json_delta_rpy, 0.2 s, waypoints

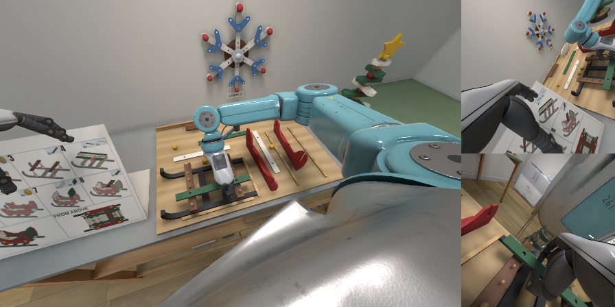R 328 -158 74, 2 0 -100, -95 30 -2, 9, tips 18 30 106, 18 63 108, 6 45 63. L 479 157 295, 0 -1 -100, -70 71 0, 96, tips 15 12 123, 21 -106 124, 4 -106 125. Base. Head -35 52. Camera 131 -43 532, 51 -35 -79, -57 -82 0

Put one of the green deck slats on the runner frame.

{"right": {"position": {"x": 0.1, "y": 0.0, "z": -4.2}, "rotation": {"roll": 0.1, "pitch": 0.0, "yaw": 0.0}, "grip": 0.00, "thumb": {"thumb_x": -0.5, "thumb_y": 6.9, "thumb_z": -3.9}, "index": {"index_x": 1.9, "index_y": -9.1, "index_z": -4.6}, "middle": {"middle_x": 0.0, "middle_y": 0.1, "middle_z": 0.0}}, "left": {"position": {"x": -0.1, "y": 0.2, "z": -0.2}}, "base": {"forward": 0.0, "left": 0.1, "turn_left": 0.0}}
